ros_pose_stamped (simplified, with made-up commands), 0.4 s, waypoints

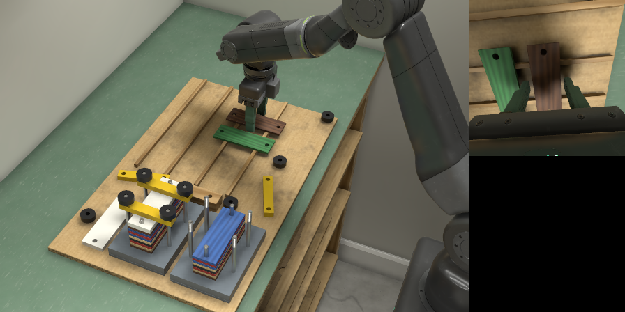R 586 -236 35, 0 0 -100, 1 -100 0, 56. Base. Camera 153 911 1008, 29 -69 -66, -91 -41 3
pose: {position: {x: 0.5856, y: -0.2363, z: 0.0347}, orientation: {x: -1.000, y: -0.005, z: 0.000, w: 0.000}}
gripper: {position: 0.0557}
base: {forward: 0.0000, left: 0.0000, turn_left: 0.000}

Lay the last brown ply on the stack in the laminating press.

pose: {position: {x: 0.5857, y: -0.2363, z: 0.0319}, orientation: {x: -1.000, y: -0.005, z: 0.000, w: 0.000}}
gripper: {position: 0.0327}
base: {forward: 0.0002, left: -0.0001, turn_left: 0.001}
